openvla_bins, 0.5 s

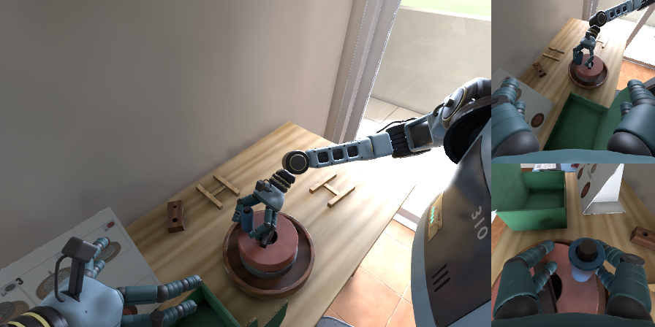R 5 173 709, -60 80 -1, -66 -49 57, 51, tips 19 -34 131, 19 34 131, -19 36 131, -19 -34 131. L -145 157 373, 32 -5 95, 93 23 -30, 112, tips 19 81 122, 19 -81 122, -19 -81 122, -19 81 122. Base. Camera 737, -3 -73 -68

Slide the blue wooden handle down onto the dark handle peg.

129 128 128 127 129 128 118 128 128 128 128 128 128 128 126 128 128 128 128 128 128 128 128 128 128 255 128 128 128 128 128 128 128 128 128 128 128 128 128 128 128
